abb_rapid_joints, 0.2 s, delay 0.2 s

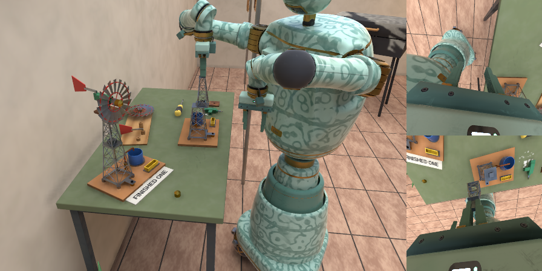R joints 106 55 -71 131 -120 134 63, 353 -218 331, 0 0 -100, -55 -83 0, 7. L joints 114 9 -105 130 118 -85 9, 275 11 191, 1 1 -100, 71 -71 0, 50. Torso joints 299. Base. Camera 895 768 729, -42 -75 -51, -88 48 0
T_ROB_R: MoveAbsJ [105.7,55.1,-70.8,130.7,-120.0,134.2,62.7], vmax, fine, tool0;
T_ROB_R: g_MoveTo 7.3;
T_ROB_L: MoveAbsJ [114.0,8.7,-105.0,130.2,118.3,-85.2,8.5], vmax, fine, tool0;
T_ROB_L: g_MoveTo 49.7;
Set_torso [298.8];
Set_base [0.0,0.0,0.0];

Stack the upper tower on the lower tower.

T_ROB_R: MoveAbsJ [109.0,70.3,-69.5,136.9,-116.5,137.1,52.7], vmax, fine, tool0;
T_ROB_R: g_MoveTo 0.2;
Set_base [0.0,0.1,0.0];
